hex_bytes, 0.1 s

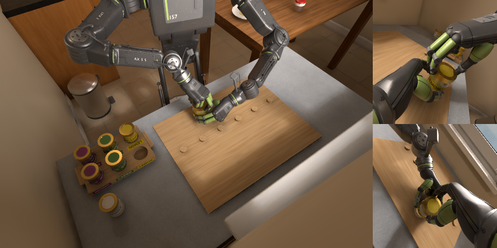R 26 703 567, 0 100 0, 87 0 -49, 52, tips 14 12 125, 24 79 125, 6 78 125, -10 43 56, -22 42 51. L 32 756 567, -83 49 26, 30 1 95, 51, tips 15 -14 124, 25 -80 125, 7 -80 125, -10 -43 56, -22 -42 51. Base. Camera 1650, -3 83 55, 100 4 0

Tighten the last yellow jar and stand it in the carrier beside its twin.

8077FA80081780CA639EA800800800800800800800800800800800800800800800800800800800800800A05800800800800800800800800800800800800800800800800800800
